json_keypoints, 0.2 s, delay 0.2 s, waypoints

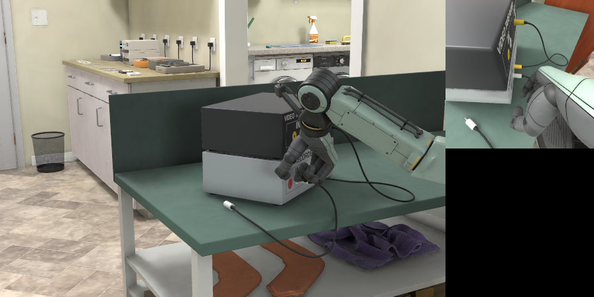R 472 62 73, 47 26 -84, -1 -95 -30, 13, tips 22 34 129, 23 79 131, 8 52 89, -13 48 79. Base. Camera -369 1043 440, 72 -66 -22, -68 -73 -2
{"arm": {"points": [415.9, 30.6, 173.9, 472.4, 77.9, 77.8, 472.2, 46.7, 67.9], "thumb": [22.2, 33.7, 128.7], "index": [23.2, 79.0, 130.6], "middle": [8.1, 52.2, 89.1], "ring": [-13.3, 48.4, 79.4]}, "base": [0.0, 0.0, 0.000]}

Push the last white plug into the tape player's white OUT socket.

{"arm": {"points": [435.4, 120.6, 143.1, 501.4, 146.2, 44.8, 496.4, 114.1, 38.6], "thumb": [21.9, 33.0, 128.3], "index": [23.2, 78.9, 130.6], "middle": [8.1, 52.2, 89.2], "ring": [-13.4, 48.4, 79.1]}}
